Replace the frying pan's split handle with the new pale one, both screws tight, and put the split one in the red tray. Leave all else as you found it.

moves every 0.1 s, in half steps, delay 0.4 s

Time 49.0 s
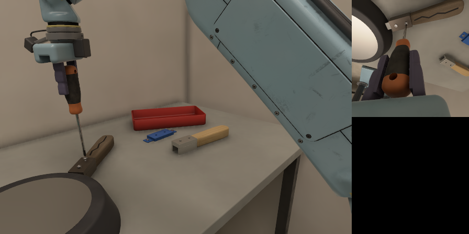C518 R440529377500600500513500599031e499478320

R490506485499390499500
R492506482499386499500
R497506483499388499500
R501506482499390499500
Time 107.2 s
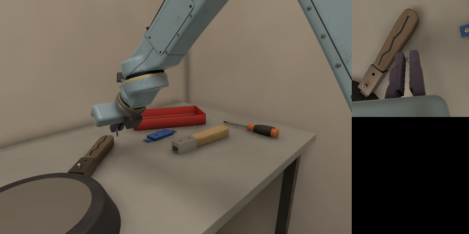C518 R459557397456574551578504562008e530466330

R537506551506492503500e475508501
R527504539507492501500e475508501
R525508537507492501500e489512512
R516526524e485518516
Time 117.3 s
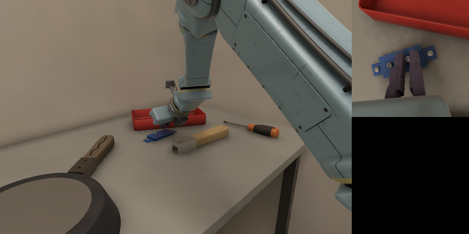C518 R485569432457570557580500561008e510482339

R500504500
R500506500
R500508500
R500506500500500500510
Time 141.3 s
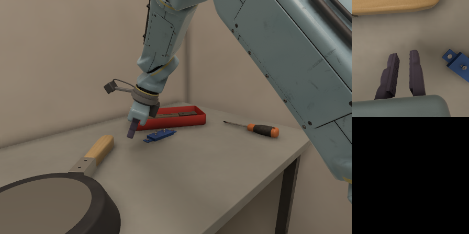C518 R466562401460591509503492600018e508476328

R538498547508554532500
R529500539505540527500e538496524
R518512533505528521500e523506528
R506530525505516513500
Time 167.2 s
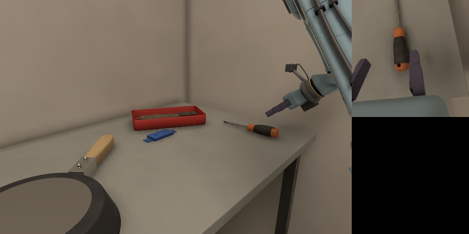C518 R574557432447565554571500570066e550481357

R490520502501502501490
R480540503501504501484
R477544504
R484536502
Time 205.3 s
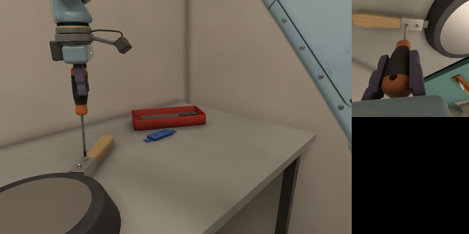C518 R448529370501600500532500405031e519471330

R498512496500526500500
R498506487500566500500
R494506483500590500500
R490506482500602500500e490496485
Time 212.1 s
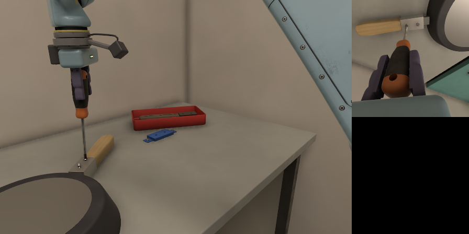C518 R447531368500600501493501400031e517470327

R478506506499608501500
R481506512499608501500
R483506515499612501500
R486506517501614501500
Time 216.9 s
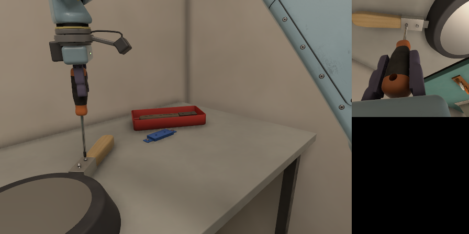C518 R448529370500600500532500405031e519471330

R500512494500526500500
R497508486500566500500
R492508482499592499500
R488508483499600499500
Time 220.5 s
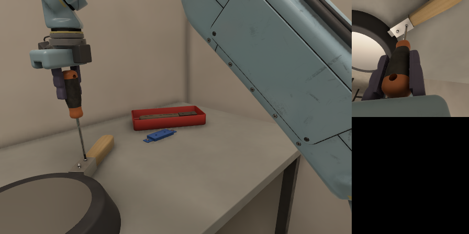C518 R440531378500600500538500593031e498479319

hold
hold
R497508500499498499500
R497506500499488499500
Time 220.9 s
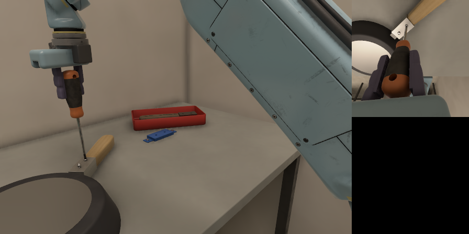C518 R441531378499600500553500585031e498478319

R499492499500482497500
R501478499501478499500
R504478498500464500500
R503490497500448500500
R501498499500432500500
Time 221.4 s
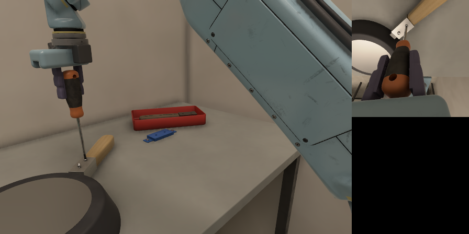C518 R441531378500600500550500586031e498479319

R500498497499418499500
R503498497499410499500
R501498496500404500500
R503498497500402500500
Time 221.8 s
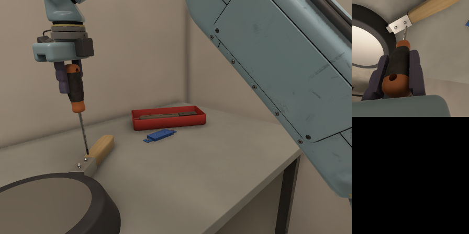C518 R441528378500600500525500597031e500478320

R503498497500402500500
R501498496501402499500
R501496496501402499500
R500500497499402499500
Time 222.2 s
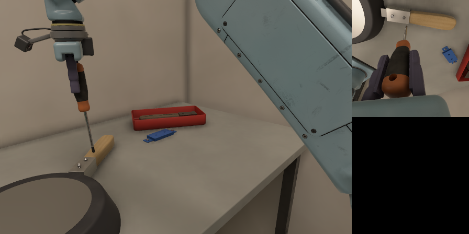C518 R442528377500600500461500592031e503476322

R503500497499404499500
R503498497500402500500
R501496496500402500500
R503498497501404499500
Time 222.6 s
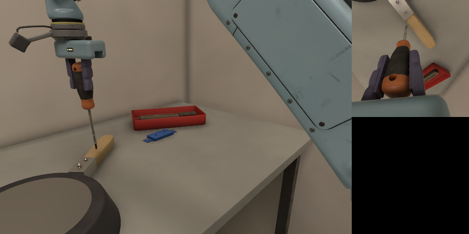C518 R442527376500600500409500541031e506475324

R501498496501402499500
R501498496500400500500e516498518
R503498497500400500500
R503498497500404500500
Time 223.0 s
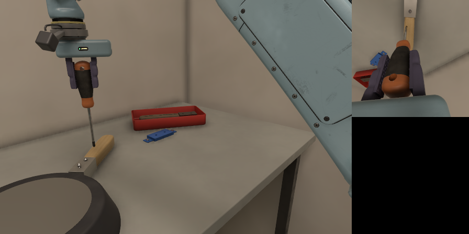C518 R443527376500600500405500470031e508475327

R501496496500404500500
R503498497500400500500
R503498497500402500500
R501498496501404499500
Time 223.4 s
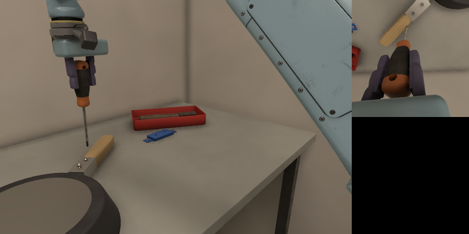C518 R443526375500600500450500413031e512474330

R501498496501402499500
R501498496499402499500
R503498497499404499500
R501498499500406500500
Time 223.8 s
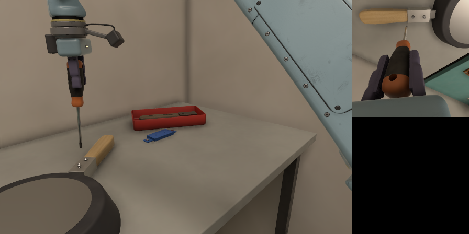C518 R444526374500600500521500402031e514474332

R503498497500406500500
R501498499500420500500
R500498497500430500500
R501498499500444500500
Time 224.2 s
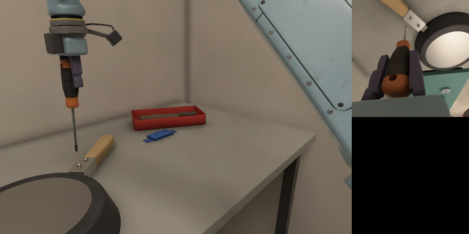C518 R444526374501600500580499440031e516475334

R501498499499458499500
R501500499499478499500
hold
hold
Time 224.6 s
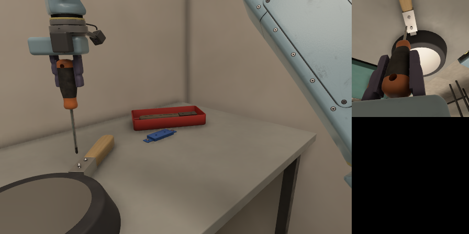C518 R444525373500600501600500498031e517475336

hold
R502506486
R506512476e517490497
R504514481
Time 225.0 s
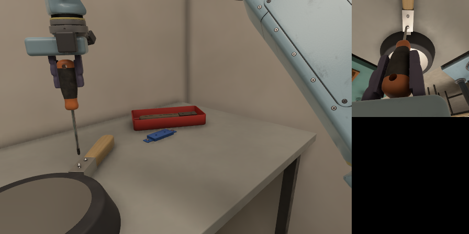C518 R445525373501600500598499518031e518475336

R501514496
R500512500
R500510500
R500512500
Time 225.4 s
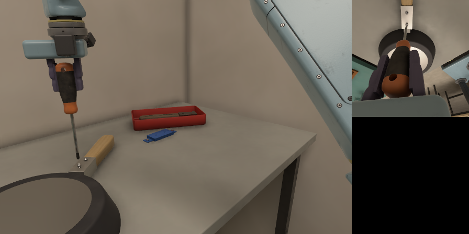C518 R445527370501600500598499518031e519474336

R501512499500506500500
R508508494499542501500
R510508490499580501500
R509508484500598500500
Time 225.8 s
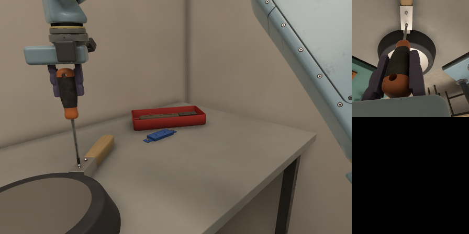C518 R445530370501600500598499518031e520474336

R507508481500602500500
R505508480500602500500
R499508480500602500500
R497508480500600500500
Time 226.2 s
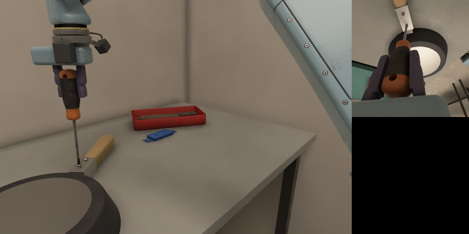C518 R447530368500600500598500478031e521472334

R492508482499602501500
R491508483499600501500
R491506489500568500500
R496506496500530500500
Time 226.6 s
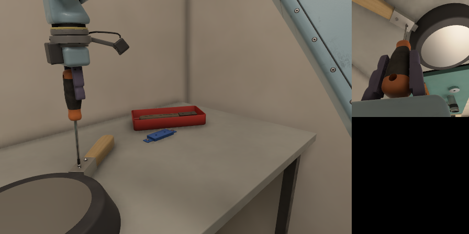C518 R448530364500600501557500418031e521469328

hold
hold
R491504495500542500500
R484504491500586500500
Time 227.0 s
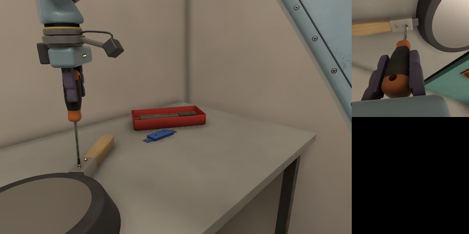C518 R447530361500600501502501400031e519467323

R481504491500602500500
R480504495499606501500
R479504499499606501500
R477504504499610501500
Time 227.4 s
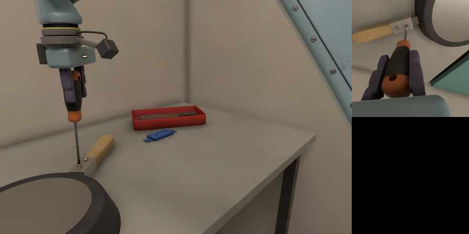C518 R446530360500600500480500402031e518467323

R479504508501612501500
R481504512501612501500
R483504515501610501500
R486504520501610501500e479514502
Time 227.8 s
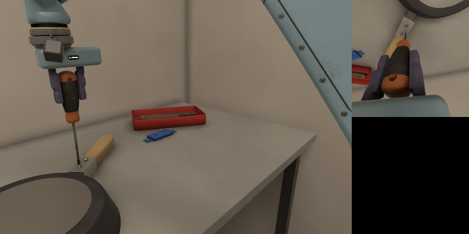C518 R441530359501600500416501445031e513469319

R491504522501610501500e482514502
R495504526500612503500
R499504524501612501500
R504504523501612499500
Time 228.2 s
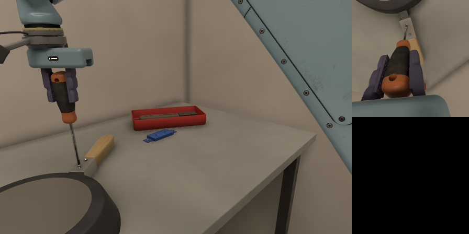C518 R437530361501600500403501524031e507471317

R508504521501610499500
R512504519501608501500
R516504515503612500500
R517504514501612499500
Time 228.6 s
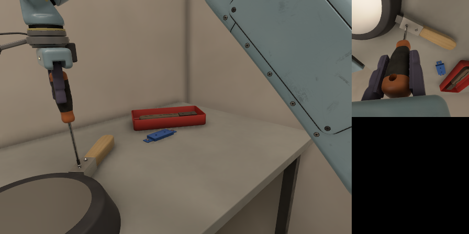C518 R437530366500600499452501588031e503474317

R519504509501610499500
R521504506501608499500
R516504501501574499500
R507504501501530499500
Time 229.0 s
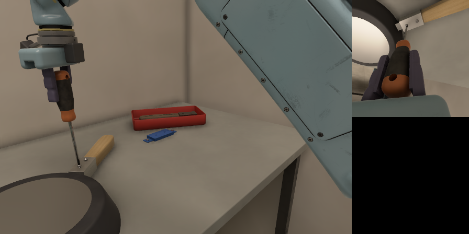C518 R439530369500600500531500595031e501475315

hold
hold
R499496499501496499500
R496488499501486499500
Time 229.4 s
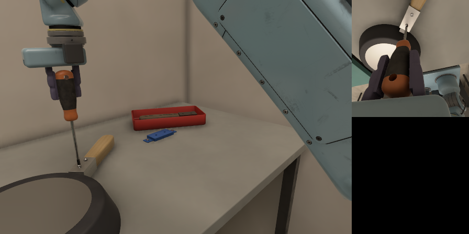C518 R443530370500600499581501559031e499475311

R489488498501448499500
R481494496500410500500
R479500494500394500500
R481500491500392500500
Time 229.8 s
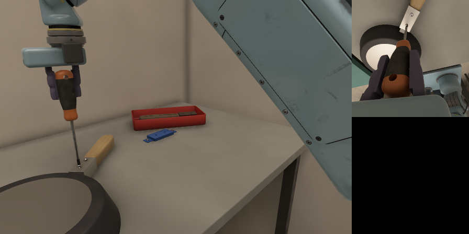C518 R443530370500600500580500560031e499475311

R484500485500388500500
R487498482499386499500
R491498480499384499500
R495500479500386500500
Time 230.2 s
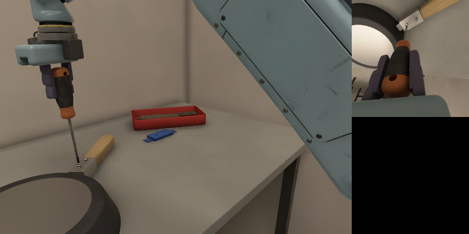C518 R439529369500600500527500596031e500475314

R499500477500384500500
R505498477500384500500
R509500481499386499500
R514500483501390499500
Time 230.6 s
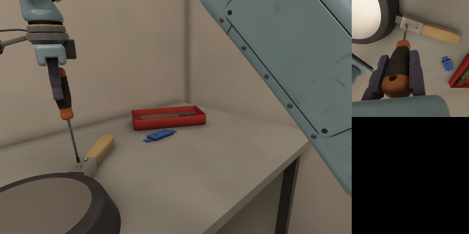C518 R436529365500600500445500583031e502475317

R517500485501390499500
R519500488499392499500e532486513
R521500495499390499500
R520500499500392500500
